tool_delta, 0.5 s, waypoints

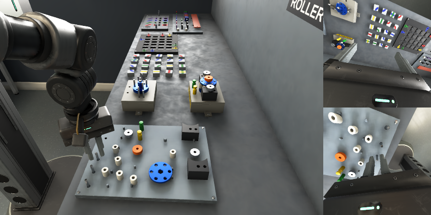R -177 418 348, 0 100 0, -89 0 -45, 17. L -14 117 875, 0 100 0, -3 0 100, 110. Base. Camera 449, -1 62 79, 100 2 0

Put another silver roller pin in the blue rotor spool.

R499500491500500500483 L500500500 B500500500
